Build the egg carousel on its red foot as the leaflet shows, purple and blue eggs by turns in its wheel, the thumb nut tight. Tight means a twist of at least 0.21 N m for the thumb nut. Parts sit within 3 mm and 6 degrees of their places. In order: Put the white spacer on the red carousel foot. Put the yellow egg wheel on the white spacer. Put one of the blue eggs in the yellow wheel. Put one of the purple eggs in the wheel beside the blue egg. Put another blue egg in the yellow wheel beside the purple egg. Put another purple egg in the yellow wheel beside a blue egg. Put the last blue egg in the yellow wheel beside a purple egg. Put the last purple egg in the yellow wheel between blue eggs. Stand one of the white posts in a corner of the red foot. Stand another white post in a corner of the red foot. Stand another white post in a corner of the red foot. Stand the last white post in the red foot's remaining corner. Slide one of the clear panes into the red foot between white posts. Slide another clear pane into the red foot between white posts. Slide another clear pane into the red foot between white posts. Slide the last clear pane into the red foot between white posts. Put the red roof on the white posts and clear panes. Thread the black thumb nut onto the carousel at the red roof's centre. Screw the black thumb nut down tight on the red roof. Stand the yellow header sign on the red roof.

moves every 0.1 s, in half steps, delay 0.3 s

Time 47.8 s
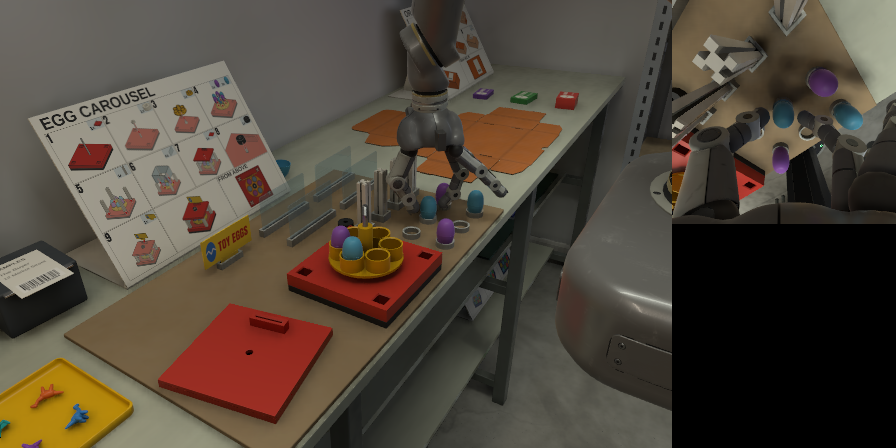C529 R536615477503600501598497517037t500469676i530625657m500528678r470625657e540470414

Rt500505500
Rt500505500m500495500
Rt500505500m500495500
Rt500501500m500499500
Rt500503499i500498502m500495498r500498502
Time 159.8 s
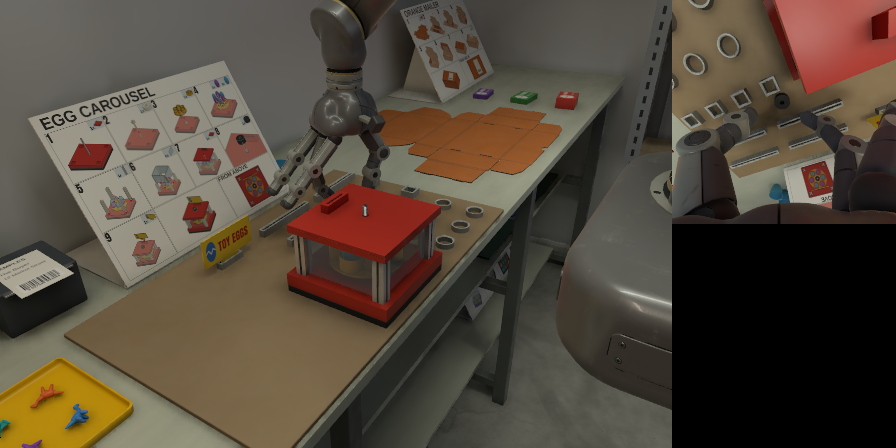C529 R498606472497600498414497449054t500454676i530625657m500532678r470625657e561475426

R500506500t500502500i500499500m500499500r500499500
Rt500509499i500498502m500493498r500498501
R500498500500500500500t500503501i500503498m500508502r500502498
hold
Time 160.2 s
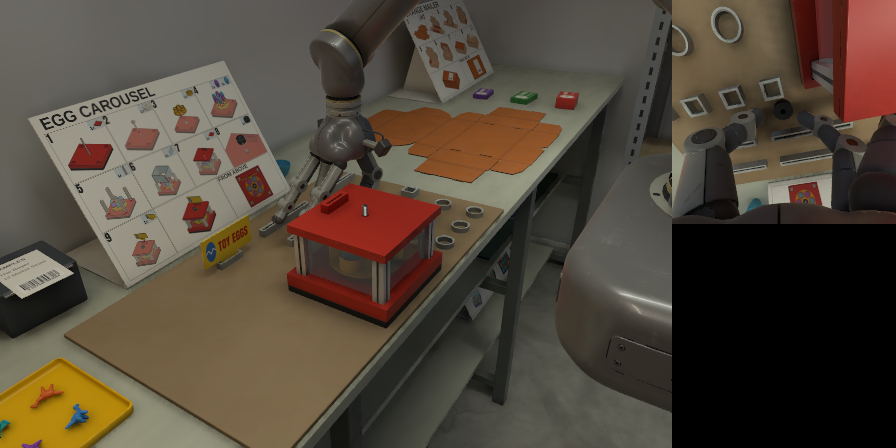C529 R497616473498600498423497436039t500463675i530624658m500525677r470624657e560483430

R500500500i500501499
hold
hold
hold
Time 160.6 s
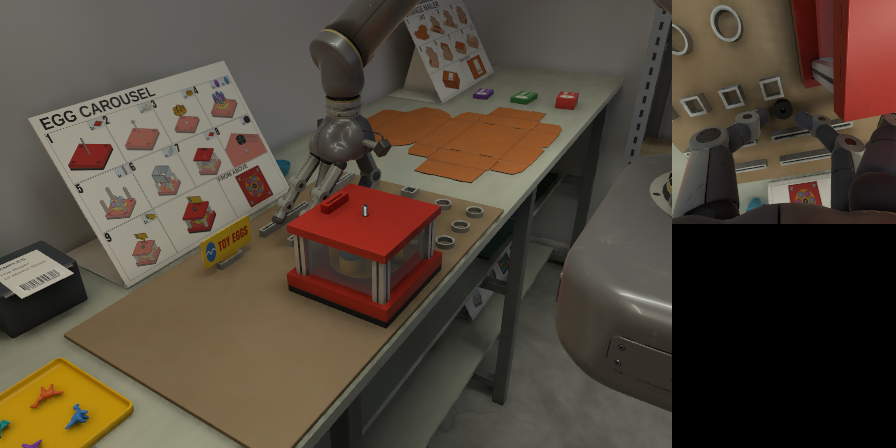C529 R497615473498600498423497436035t500468676i530625657m500527677r470625657e560482430

Ri500502498
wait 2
R500510502
R500520502i500503497
R500524500
R500520500
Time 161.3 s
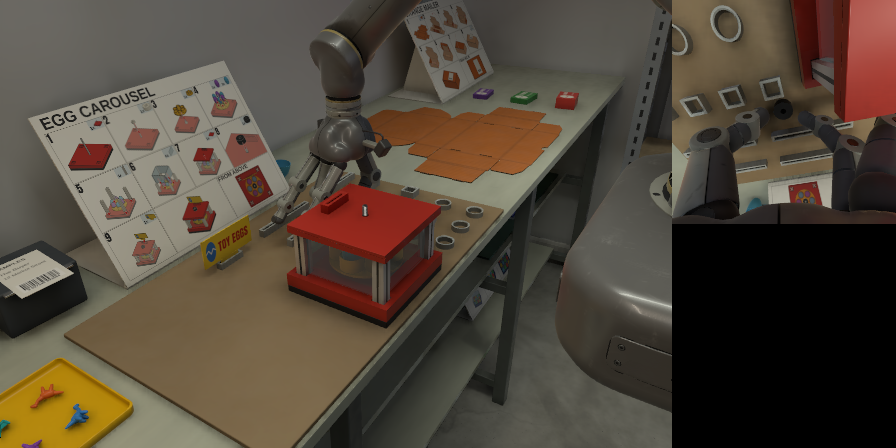C529 R498616473498600498423497436038t500468676i530623659m500529678r470625656e560482430

R502512500
hold
hold
Rt500505500i500502498m500495500
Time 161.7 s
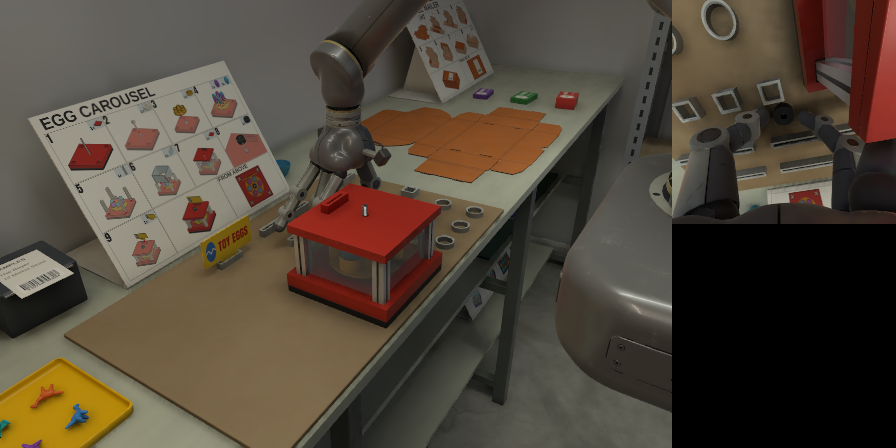C529 R497620473498600498423497436038t500468676i530622659m500529678r470625656e559485431

hold
Rt500505500m500495500
Rt500506500m500495500
Rt500506500m500495500
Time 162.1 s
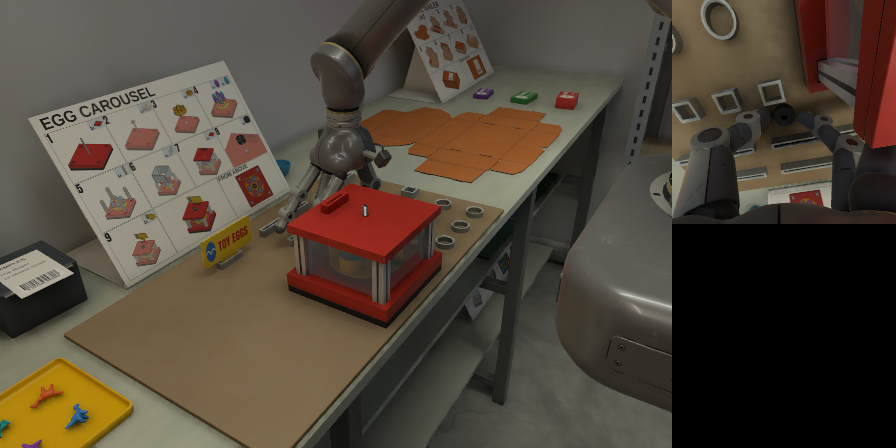C529 R498620473498600499423498436034t500470676i530622660m500527678r470625656e559485431

Rt500506499m500495500
Rt500503499m500498499
Rt500506498i500501499m500494498r500496504
Rt500507497i500496503m500491496r500493506
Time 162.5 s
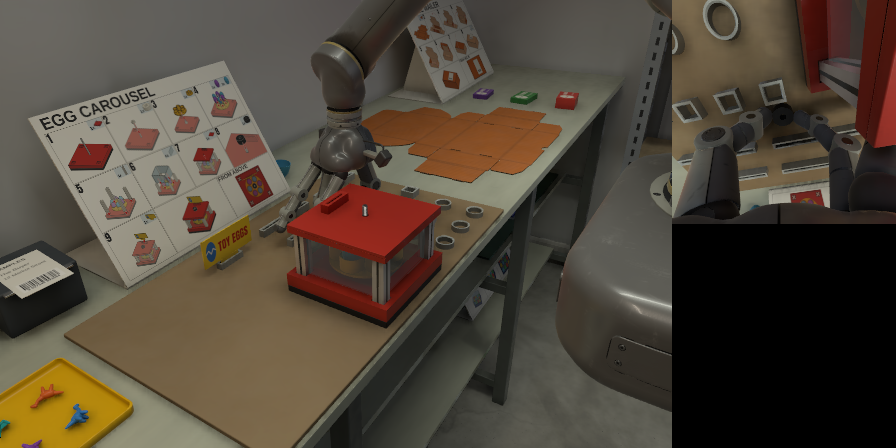C529 R498620474498600499423498436027t500472677i530621660m500522679r470625656e559485431

Ri500493506m500492497r500493506
R498498498t500507498i500492506m500491497r500492506
R498490498i500495504r500492506
R500472500i500496503r500492506
R502448500i500496503r500492505
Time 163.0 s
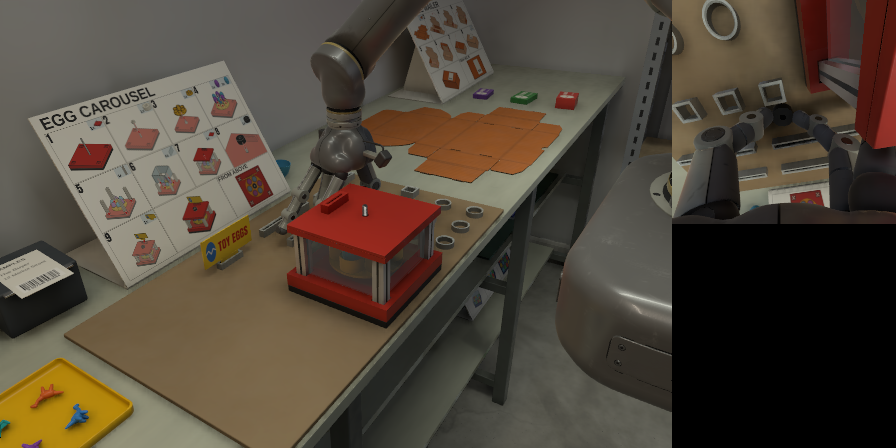C529 R498620474498600499423498436025t500473676i530615665m500521678r470619662e559485431

R500420500i500497502r500492505
R498394500r500492505
R500380496500486500500r500492505
R501378490500462500500
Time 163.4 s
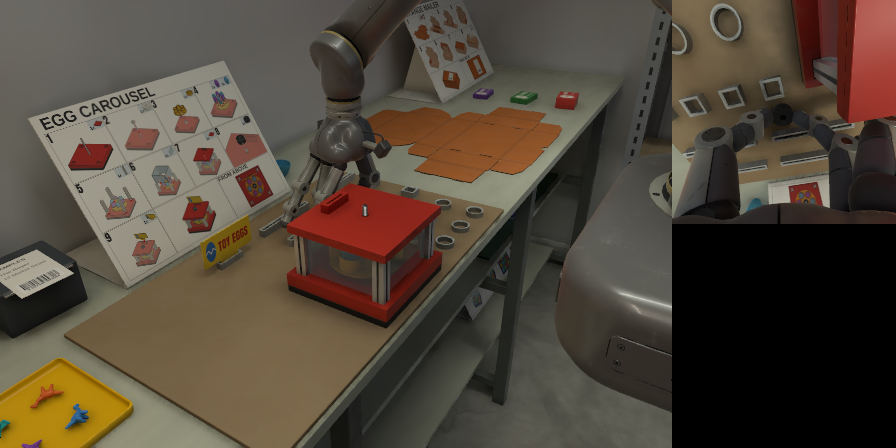C529 R498614473498600499423498436025t500474676i530610669m500521678r470610669e560481429

R504392474500444498500e534448466
R509414449498432498500
R512448427498426498500
R515480415500424498500
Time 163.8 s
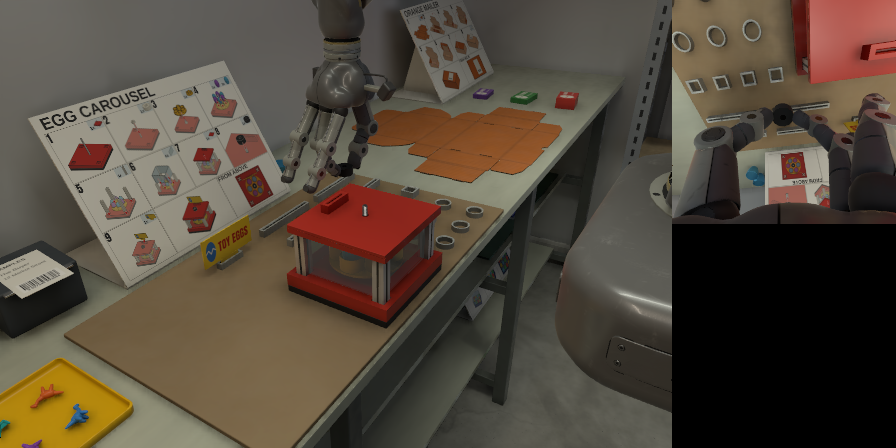C529 R498589472498600499432498427025t500474676i530606672m500521678r470600674e565468421

R514508409500424498500
R514522407498424498500
R515528411498430498500
R515528415498440500500
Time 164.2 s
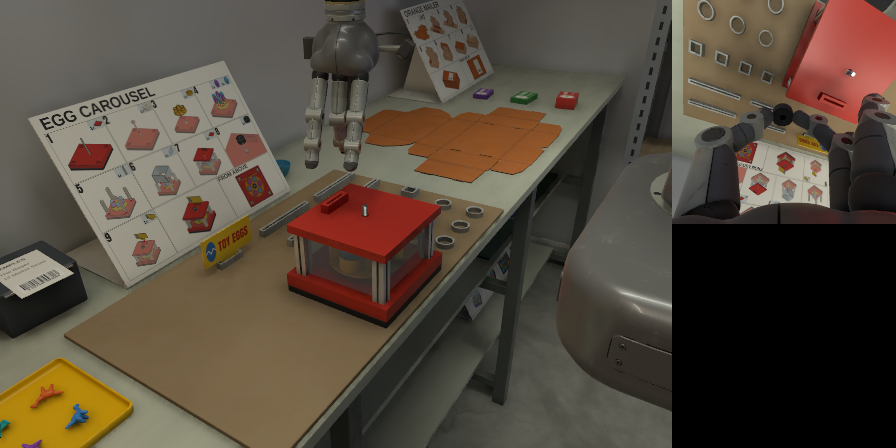C529 R500577458499600499480499402025t500474676i530605672m500521678r470599675e572457413

R514522429498452500500
R511516449498468500500
R504510470498482500500
R501504488
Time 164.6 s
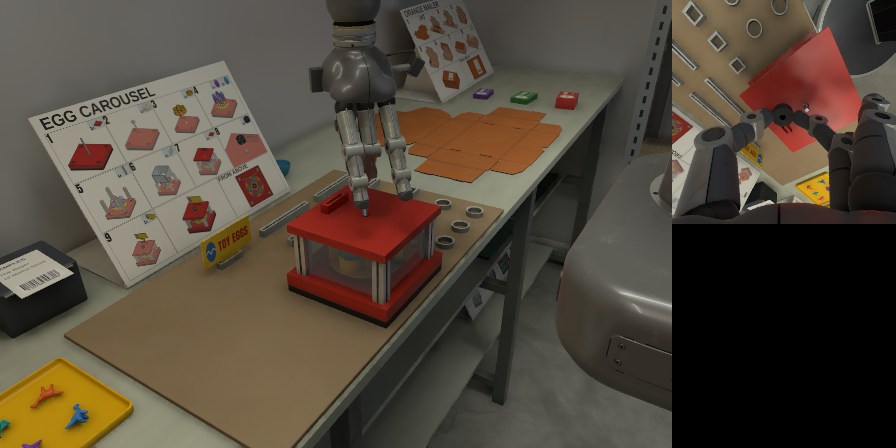C529 R503582438501600499533499406025t500474676i530605672m500521678r470599675e576453409

hold
R500500500
hold
R500506500
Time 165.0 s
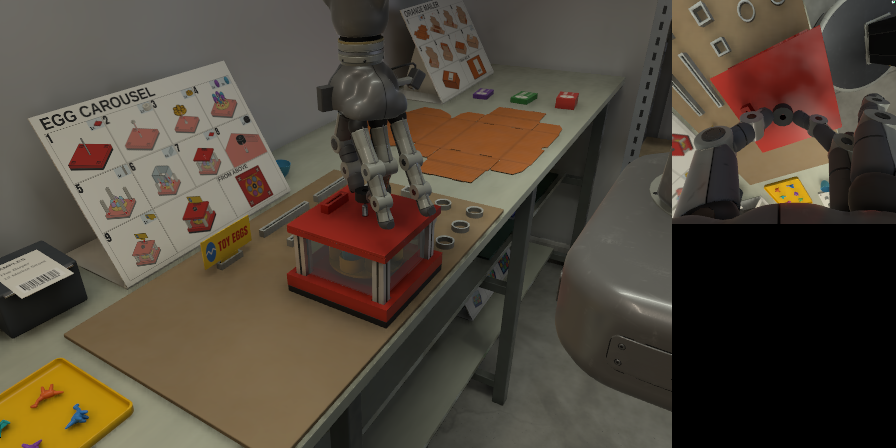C529 R505585431501600499548498412025t500474676i530605672m500521678r470599675e577452408

R500516498e501510512
R500524498
R500524500
R500518500
hold
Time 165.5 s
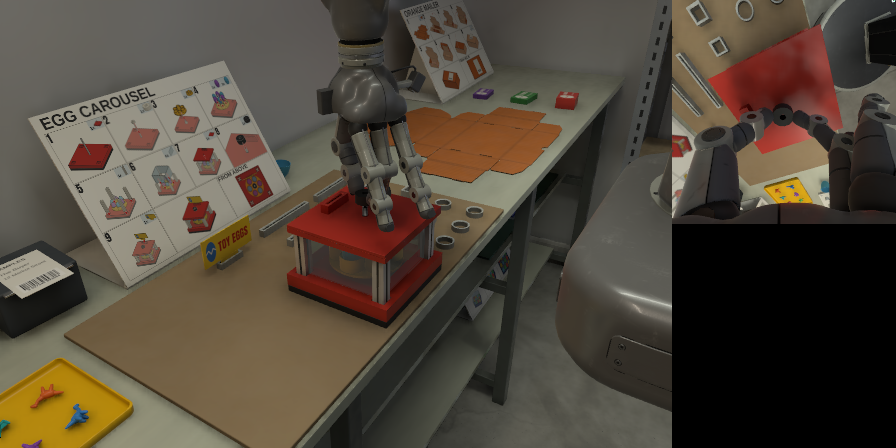C529 R505586430501600498548498412025t500474676i530605672m500521678r470599675e576454409

hold
R502502500500526502500t500508498m500490497r500501499
R500502500500556502500t500510497i500503498m500486495
R500500498500580500500r500500499
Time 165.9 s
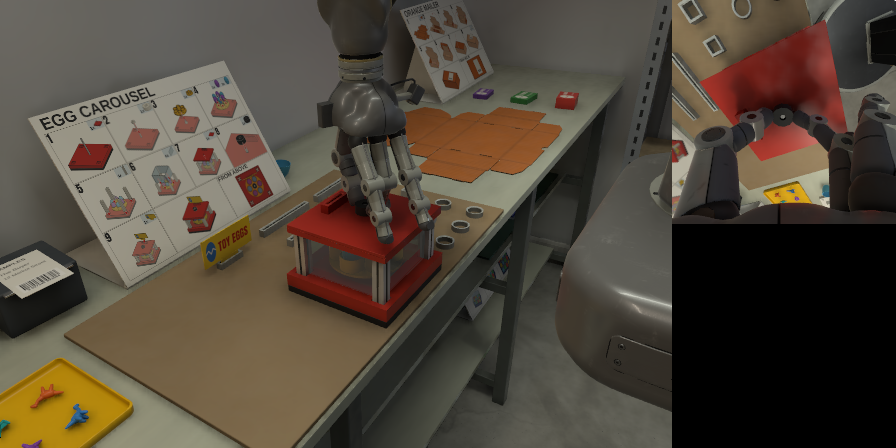C529 R505590431501600498548498412024t500474676i530605672m500521678r470599675e575456411

R500500500500596498500t500510497r500498501
R500502500500602498500m500486495r500496502
R500500500500602500500i500502499r500496502
R500500500500606500500e481486479
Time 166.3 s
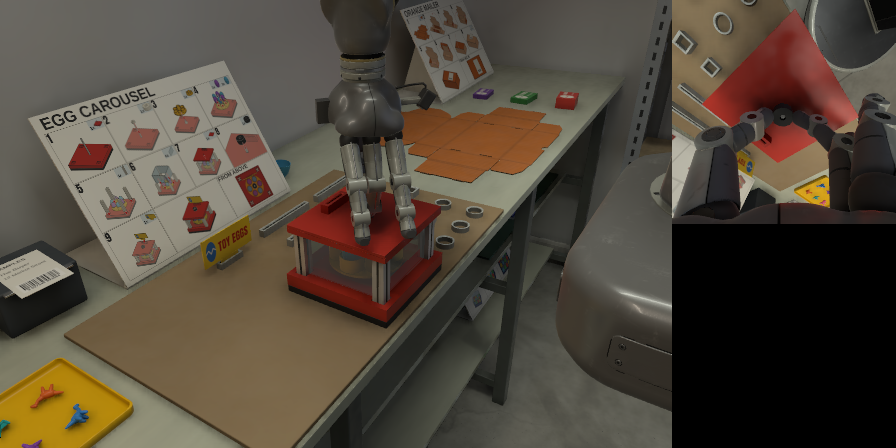C529 R505590430499600498512498401024t500474676i530606672m500521677r470599674e573453409

R500502500500608500500
R500502500500608500500
R500500500500608500500
R502500500500608500500
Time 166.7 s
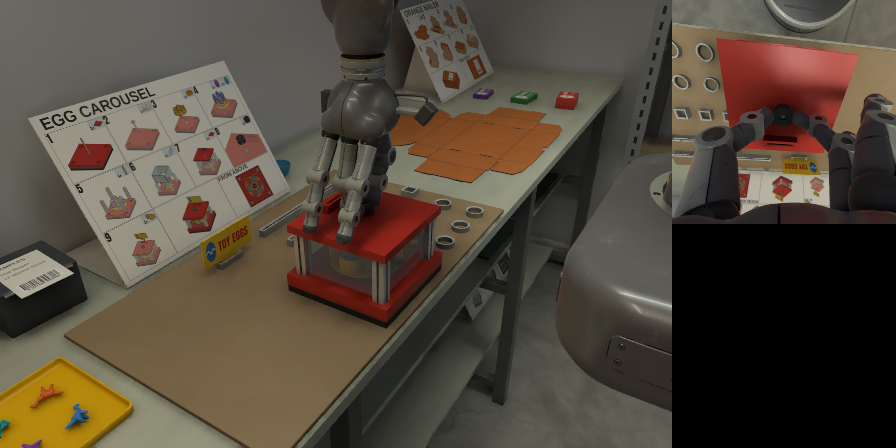C529 R504590431499600499437498422024t500474676i530607671m500521677r470596676e568450404

R502500500500608500500
R502502500500608500500
R500500500500608500500
R502500500500610498500e475494482
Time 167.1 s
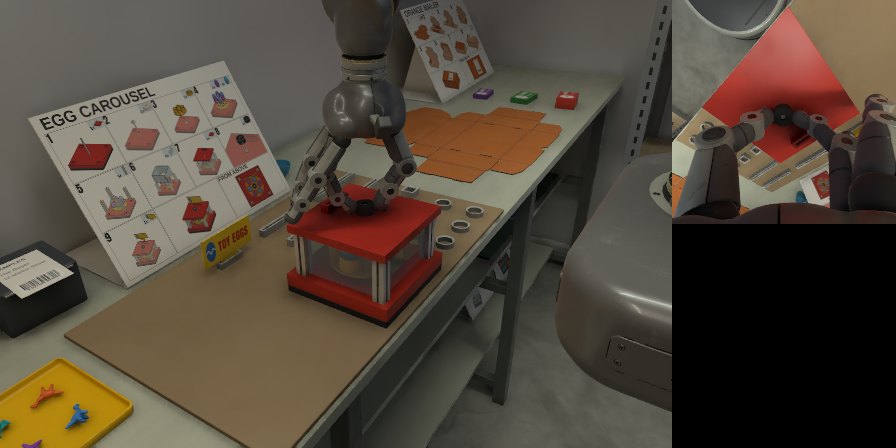C529 R504590431498600500400498494024t500474676i530608670m500521677r470595676e562447398

R502502500500610498500
R502500500500608500500
R502500500500608500500
R502502500500608500500
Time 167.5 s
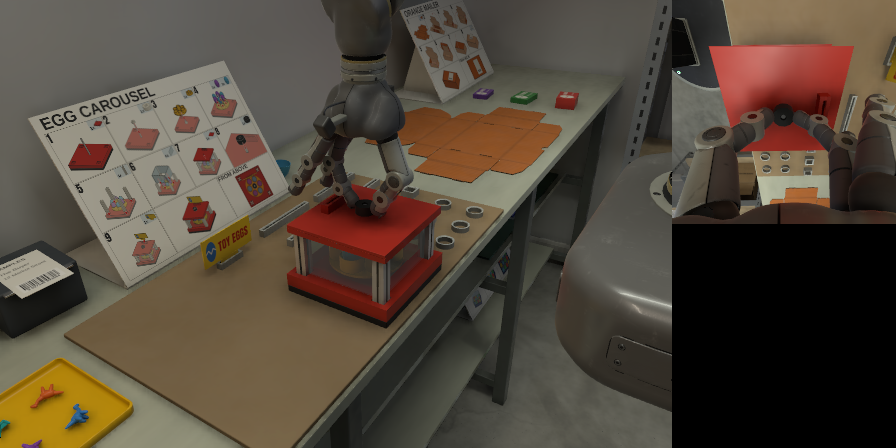C529 R505590431499600501429499570024t500475676i530608670m500522677r470595676e556445393

R502502500500608500500
R502500500500608500500
R502500500500608500500
R502502498500608500500
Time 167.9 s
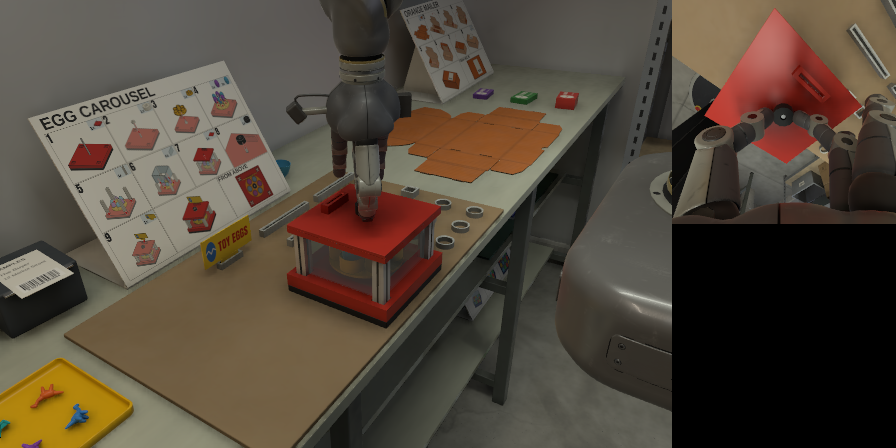C529 R505590431500600501505499600024t500475676i530608670m500521677r470595676e550444388

R502502498500608498500e479502483
R502500498500608498500
R502500498500608500500
R502502498500608500500
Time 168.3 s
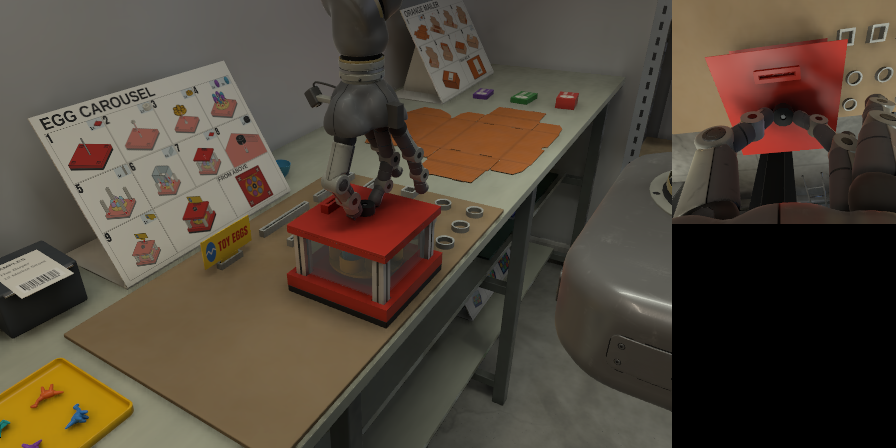C529 R505590431501600500577499563024t500474676i530608670m500521677r470595676e544444383

R502502498500608498500
R500500498500608498500
R500500498502608500500e477502481
R500502498502600500500
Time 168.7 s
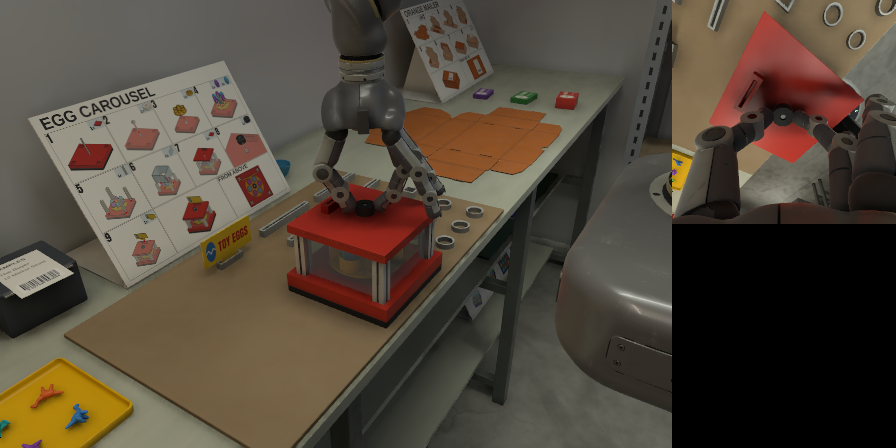C529 R505590431501600499599499485024t500474676i530608670m500521677r470595676e539445380

R500502498500588500500e462510470
R500500500500566500500e458514465
R500500500500542500500e466514472
R500500500500522500500
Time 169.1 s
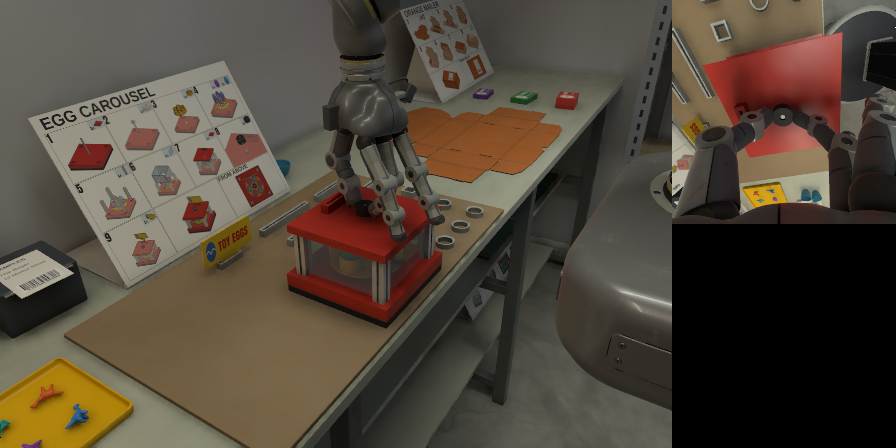C529 R505590430500600499557499418024t500474676i530608670m500521677r470595676e534445375

hold
hold
R500500500500488500500t500509497m500488496e492504496
R500500500500478500500t500504499m500495499e487506491
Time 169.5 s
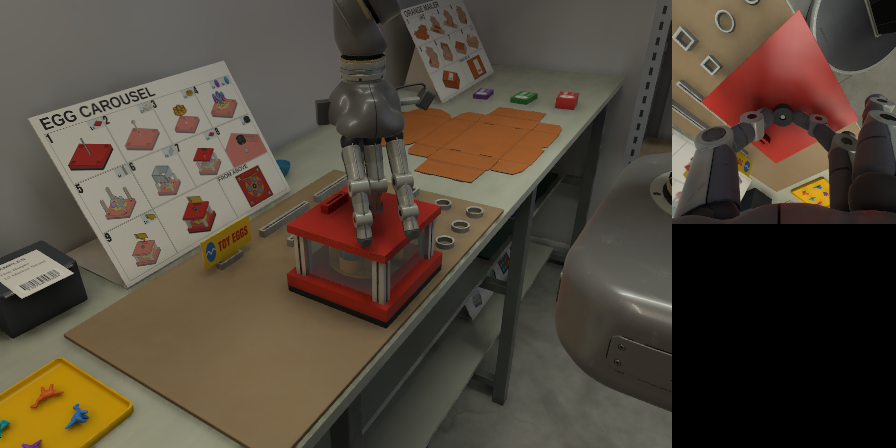C529 R505590430500600499523499403024t500474676i530608670m500521677r470595676e527448369

R500500500500460500500t500499500m500501500e487506491
R502500500500440500500t500498500m500502500
R502502500500418498500t500497500m500503500
R502502500500400498500t500496500m500503500
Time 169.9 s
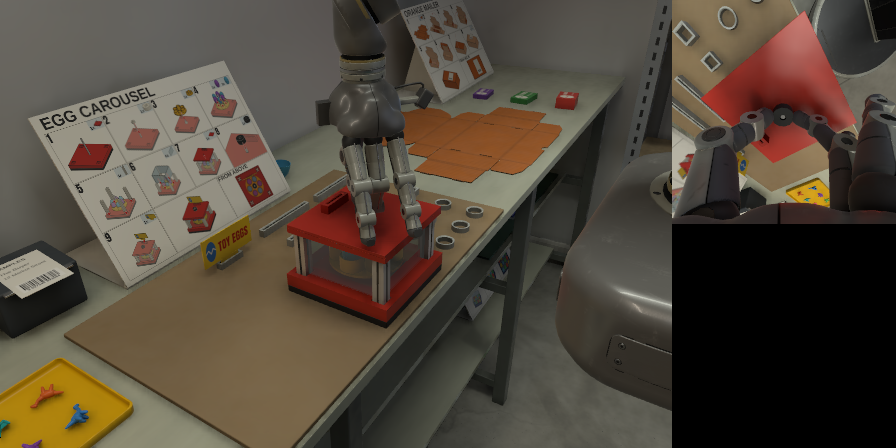C529 R505590431500600499531499405024t500474676i530608670m500521678r470595676e526448368

R500500500500392500500
R500498500500390500500t500499500i500503498m500503500r500505497
R500500500500390500500i500509493r500517491
R498500502498390500500i500508494m500502500r500519489
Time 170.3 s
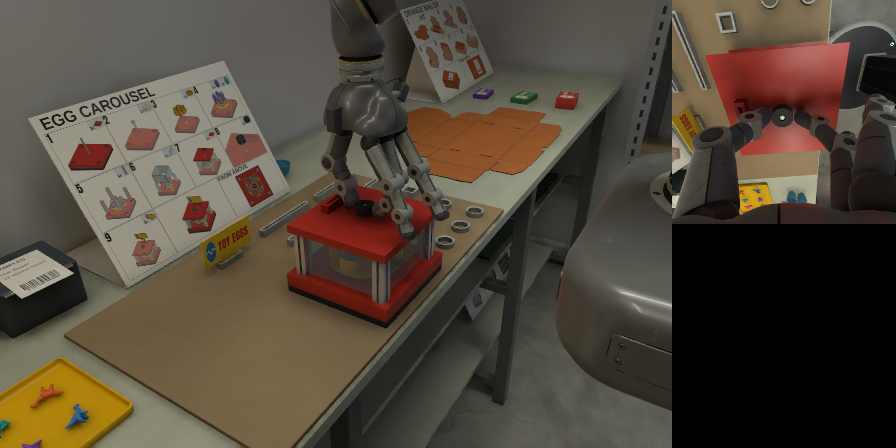C529 R505591431502600499580498440031t500470676i530608670m500525678r470595676e528447370

R500500502498390500500r500517489
R500498500500390500500i500512490m500501500r500511491
R500498498500390500500r500510492
R500500500500390500500r500507494
